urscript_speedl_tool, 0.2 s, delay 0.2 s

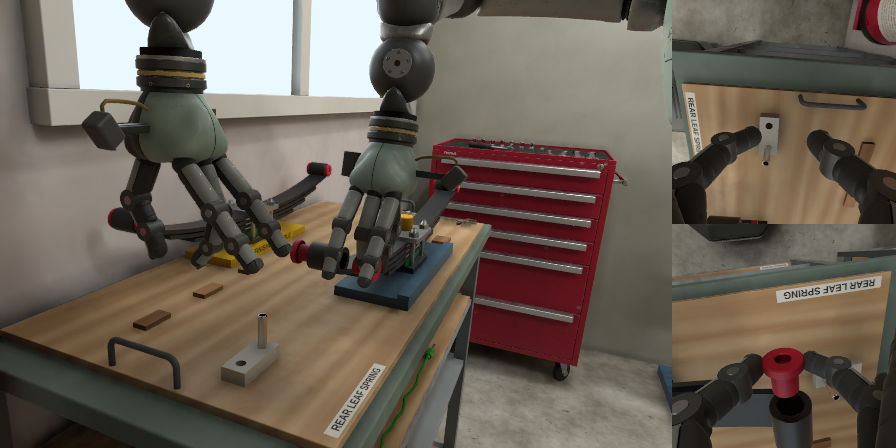R 56 201 575, -9 99 -13, -44 -15 -89, 26, tips 0 -23 145, 23 86 142, 0 20 146, -23 79 145. L -147 152 456, 0 100 -1, -91 0 41, 34, tips 0 27 145, 23 -101 131, 0 -25 147, -23 -103 129. Base. Camera 343, 1 26 97, 100 -5 0

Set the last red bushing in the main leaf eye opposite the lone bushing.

speedl(in_tool([-0.032, 0.007, -0.001, 0.00, -0.02, -0.02]), a=5) # right
rq_move(232) # right
set_thumb([0.000, 0.000, 0.000]) # right
set_index([0.000, 0.000, 0.000]) # right
set_middle([0.000, 0.000, 0.000]) # right
set_ring([0.000, 0.000, 0.000]) # right
speedl(in_tool([0.000, 0.000, 0.000, 0.00, 0.00, 0.00]), a=5) # left
rq_move(187) # left
set_thumb([0.000, 0.000, 0.000]) # left
set_index([0.000, 0.000, 0.000]) # left
set_middle([0.000, 0.000, 0.000]) # left
set_ring([0.000, 0.000, 0.000]) # left
set_base([0.000, 0.000, 0.00])
